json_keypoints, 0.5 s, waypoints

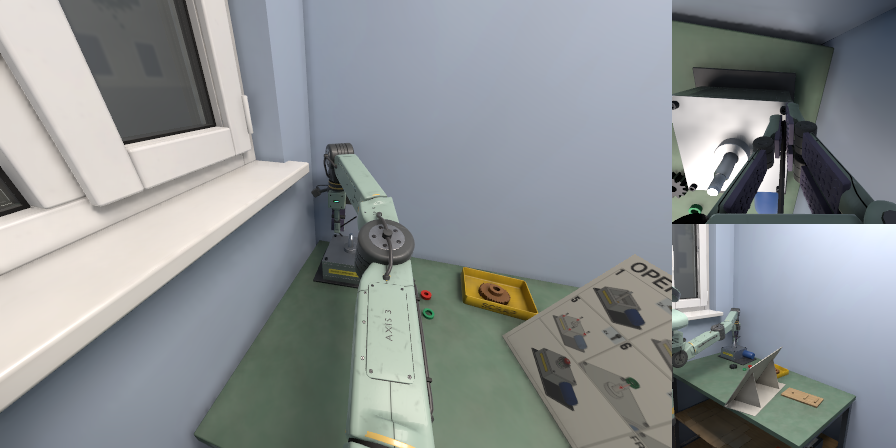R 887 224 120, 2 3 -100, 99 14 2, 3. Base. Camera 242 27 537, 82 26 -51, 30 -95 0
{"arm": {"points": [885.1, 220.9, 239.5, 875.6, 222.4, 119.4, 898.6, 225.7, 119.8]}, "base": [0.0, 0.0, 0.000]}

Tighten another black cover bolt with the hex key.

{"arm": {"points": [881.8, 221.4, 239.3, 874.4, 228.9, 119.4, 892.5, 220.4, 119.4]}, "base": [0.1, 0.0, 0.000]}
